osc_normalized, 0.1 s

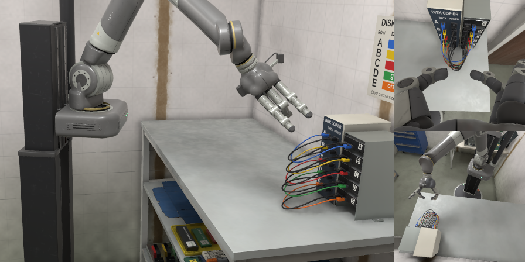R 670 -262 301, 60 16 -78, 29 -96 3, 45, tips 0 -36 158, 30 123 158, 0 33 160, -30 125 157. Base. Camera 432 -1663 613, 0 97 -26, 100 1 5

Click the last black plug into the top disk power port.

[-0.008, -0.002, 0.004, 0.000, 0.000, 0.000, 0.40, 0.000, 0.000, 0.000, 0.000, 0.000, 0.000, 0.000, 0.000, 0.000, 0.000, 0.000, 0.000, 0.000, 0.000, 0.000]
